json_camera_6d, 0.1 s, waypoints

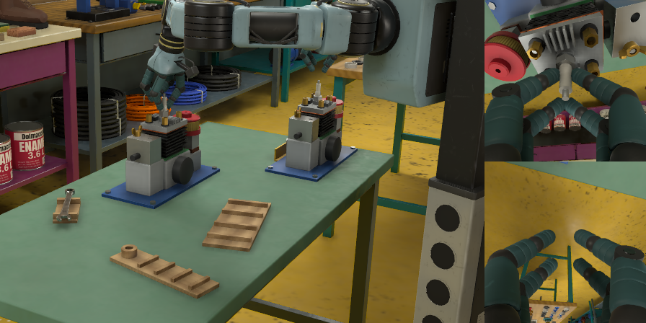R 218 -275 2176, 4 81 58, -97 -10 21, 19, tips 19 -18 131, 19 17 131, -19 17 131, -19 -17 131. L -194 -143 1796, -25 84 48, -67 22 -71, 9, tips 19 13 130, 19 -12 131, -19 -6 129, -19 6 128. Base. Camera 648, 3 -95 -32
{"right": {"position": [0.218, -0.275, 2.176], "rotation": [-0.232, 0.570, -0.788, -0.972, -0.104, 0.210], "gripper": 0.019, "thumb": [0.019, -0.018, 0.131], "index": [0.019, 0.017, 0.131], "middle": [-0.019, 0.017, 0.131], "ring": [-0.019, -0.017, 0.131]}, "left": {"position": [-0.194, -0.143, 1.796], "rotation": [0.703, 0.499, -0.507, -0.668, 0.216, -0.712], "gripper": 0.009, "thumb": [0.019, 0.013, 0.130], "index": [0.019, -0.012, 0.131], "middle": [-0.019, -0.006, 0.129], "ring": [-0.019, 0.006, 0.128]}, "base": [0.000, 0.000, 0.000]}

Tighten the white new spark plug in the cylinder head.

{"right": {"position": [0.218, -0.275, 2.176], "rotation": [-0.225, 0.569, -0.791, -0.974, -0.102, 0.204], "gripper": 0.018, "thumb": [0.019, -0.018, 0.131], "index": [0.019, 0.017, 0.131], "middle": [-0.019, 0.017, 0.131], "ring": [-0.019, -0.016, 0.131]}, "left": {"position": [-0.177, -0.144, 1.801], "rotation": [-0.265, 0.563, -0.783, -0.963, -0.115, 0.243], "gripper": 0.000, "thumb": [0.018, 0.003, 0.126], "index": [0.019, 0.002, 0.124], "middle": [-0.019, 0.004, 0.124], "ring": [-0.019, -0.005, 0.124]}, "base": [0.000, 0.000, 0.000]}
